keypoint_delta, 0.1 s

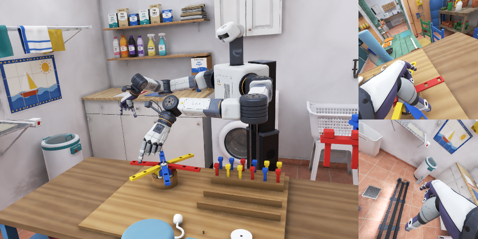R -334 419 1628, -2 100 -2, -80 0 59, 72, tips 16 -12 123, 15 105 123, 6 43 75, -10 40 66, -22 39 59. L -160 443 1053, -33 94 10, 37 3 93, 72, tips 15 12 123, 15 -105 123, 6 -44 75, -10 -40 66, -21 -40 59. Base. Camera 570, -2 28 96, 100 8 0

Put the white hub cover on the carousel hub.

R500500500496500503504500497t500500500i500500500m500500500r500500500l500500499 L507498489497500480508500519t500484501i500512502m500500500r500500500l500500499 B500500500
